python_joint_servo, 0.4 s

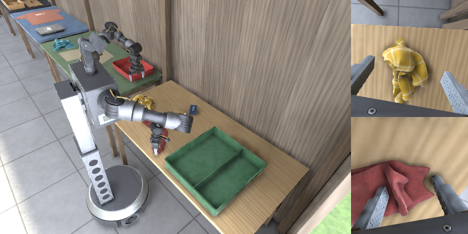R joints 75 39 -125 128 -59 -36 37, 301 -266 15, 1 1 -100, -69 -73 -1, 66. L joints 115 40 -127 118 -73 4 70, 462 350 229, 1 17 -98, 100 -4 1, 100. Torso joints 833. Base. Camera -177 -1219 1252, 41 63 -66, 84 -54 1
right.servo_j([1.310, 0.673, -2.178, 2.240, -1.033, -0.627, 0.643])
right.gripper.move(0.066)
left.servo_j([2.003, 0.706, -2.215, 2.065, -1.276, 0.063, 1.229])
left.gripper.move(0.100)
torso.move(0.833)
base.move(0.000, 0.000, 0.000)

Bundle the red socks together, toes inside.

right.servo_j([1.322, 0.616, -2.169, 2.189, -1.034, -0.578, 0.661])
right.gripper.move(0.000)
left.servo_j([2.004, 0.702, -2.214, 2.066, -1.277, 0.064, 1.233])
